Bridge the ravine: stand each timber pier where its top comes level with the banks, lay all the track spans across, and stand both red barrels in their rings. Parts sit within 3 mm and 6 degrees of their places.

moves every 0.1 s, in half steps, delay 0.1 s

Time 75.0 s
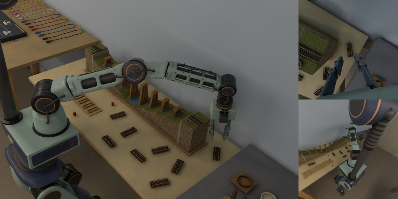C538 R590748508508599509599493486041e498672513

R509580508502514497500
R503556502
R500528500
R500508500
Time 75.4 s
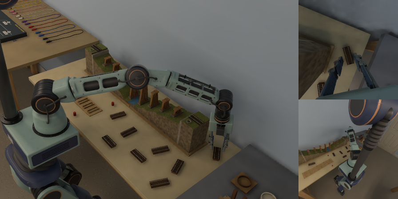C538 R593765510511599510596492475041e500679515

hold
hold
R501516503
R502530504
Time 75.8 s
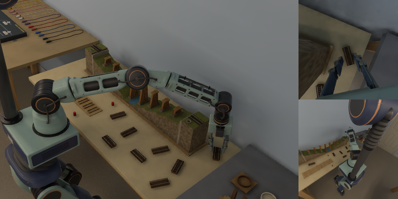C538 R593766510511599510596492475041e500679515

R503530502
R503516499
hold
hold
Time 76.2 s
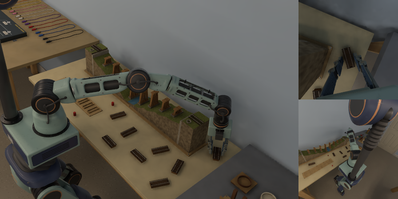C538 R593772511511599510596492475041e500682515

R500500500500500500460
hold
hold
hold
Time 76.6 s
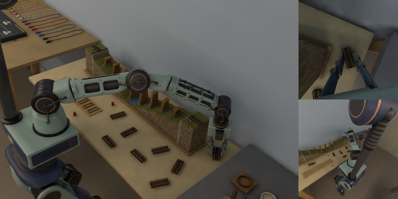C538 R593772511511599510596492475031e500683515

hold
hold
hold
hold
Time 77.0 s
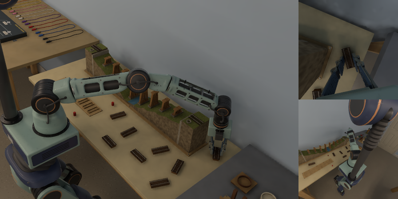C538 R593772511511599510596492475030e500682515

R500474500
R500444500500498500500
R497412498500488500500
R492400495500478500500
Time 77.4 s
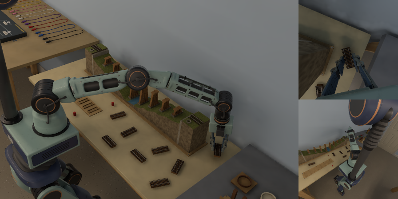C538 R593764511511599510597491477030e500679515

R485392491500472500500
R477390488499466502500
R466394491499462502500
R454400495499460502500e469432504
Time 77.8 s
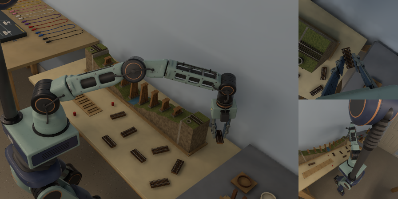C538 R589740509509599512600491499030e497668512

R439410511499458502500
R431426532499458502500
R427448556499460502500
R426466574501458503500
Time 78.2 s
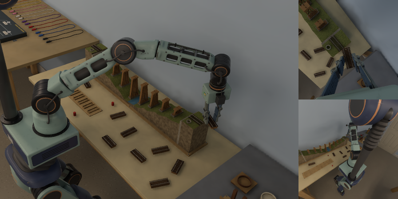C538 R576722513505599514595491530030e487651515

R428486585499460502500
R434500588499464502500
R437518583499470502500e458468537
R443536568501476503500e466478533
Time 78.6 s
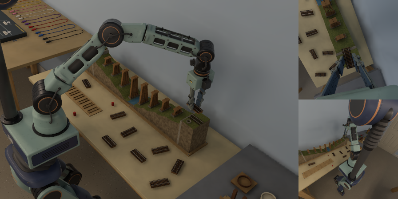C538 R561720531501599514583491555030e475637523

R461546544502484501500
R483546520
R495530504
hold
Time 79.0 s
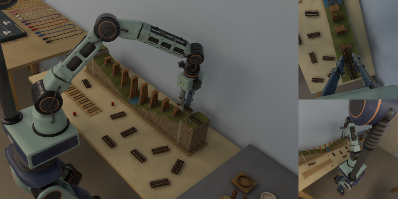C538 R553729539499599514577492563030e470635528

hold
hold
R500506504
R499512506500498500500
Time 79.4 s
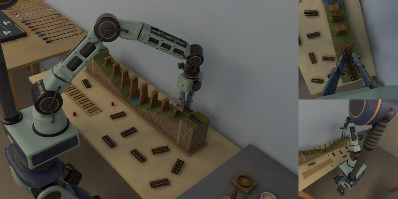C538 R554730539499599514577491563030e470635528

R500518504
R502518501
R502518497
R502514497
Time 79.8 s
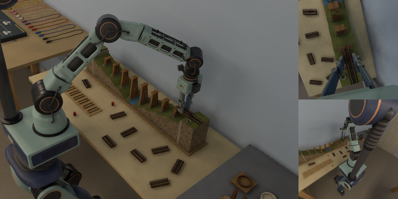C538 R554733540499599515577492564030e471636528

R501508498
hold
hold
R500502500498500499521
hold
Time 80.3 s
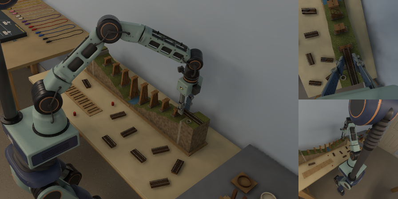C538 R554735539499599515577491564030e472636528

hold
R501498498500500500500
hold
R502500501
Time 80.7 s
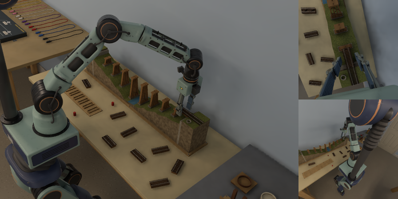C538 R554735539499599514577492564051e472636528

hold
hold
hold
R498478499
R496458495500502500500
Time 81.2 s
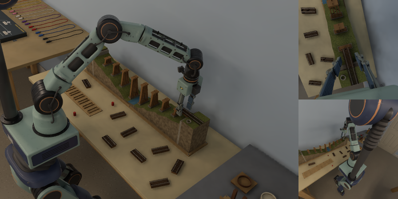C538 R554735539499599514577492564051e472636528

R475456473498514499500
R453472447497528501500
R443490418494542501500
R449506396494550501500
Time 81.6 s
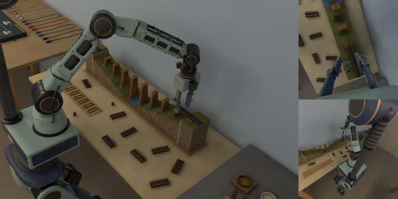C538 R549727534501599513583492555051e465630526

R471522388493556503500e484488488
R496532389492560505500e515510498
R518546403492560505500
R525560410492560505500
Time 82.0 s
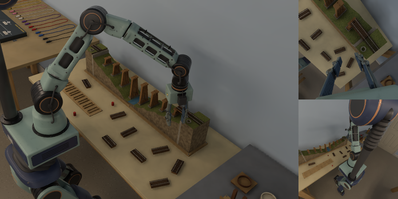C538 R542731511504600508598495518051e461626523

R523576425492558505500
R516590440495554504500
R507600458495548504500
R502602471496542502500e551556513
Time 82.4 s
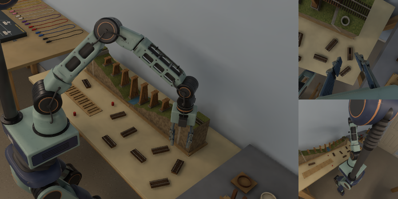C538 R546747494502600502597499475051e474636522

R500586486497526501500
R499558494498510499500
R498530499
R499510502500500500500
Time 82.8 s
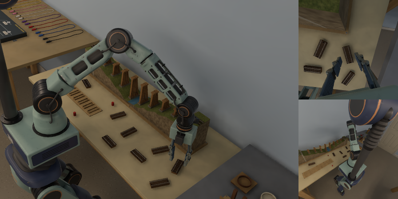C538 R547765490500600500589500455051e482646524

hold
hold
R502518501
R503534502
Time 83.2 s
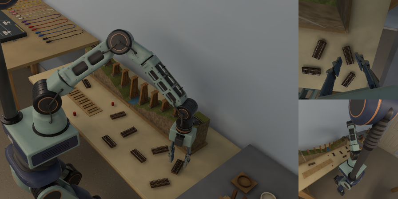C538 R546766490500600500589500454051e483646524

R502532501
R502516501
R500506500
hold
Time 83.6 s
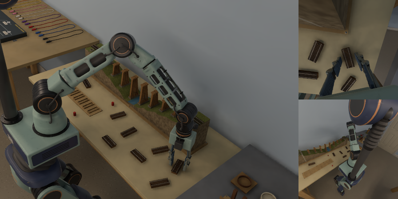C538 R547772490500600500589500454051e485649523

hold
R500500500500500500460
R500500500500500500460
R500500500500500500460
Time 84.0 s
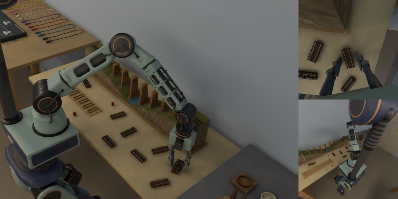C538 R547772490500600500589500454050e485650523

R500500500500500500460
hold
hold
hold
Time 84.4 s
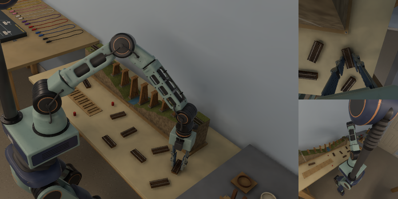C538 R547772490500600500589500454030e485650523

hold
R500476500
R497450505500498500500
R489430529500486500500
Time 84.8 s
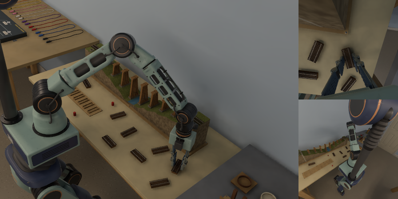C538 R547771490500600500589500454030e484649523

R480424556500472500500
R466426578499462502500e437444534
R456436586499458502500e432448533
R453442586499452502500e432450522
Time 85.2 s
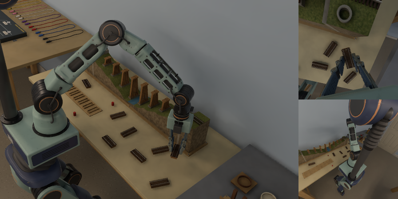C538 R543755501501600500596499471030e474637527

R453444584501450503500e434454511
R456446586501448503500e439460507
R464448588501446503500e445466506
R475448593500446500500
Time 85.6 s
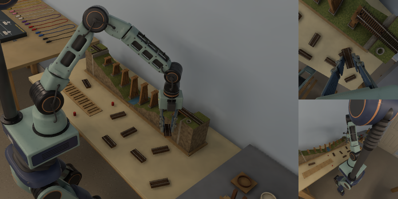C538 R533743519500600500600500508030e459627531

R488448596500448500500
R508452594501454503500
R527454592501456503500
R544468581502464501500
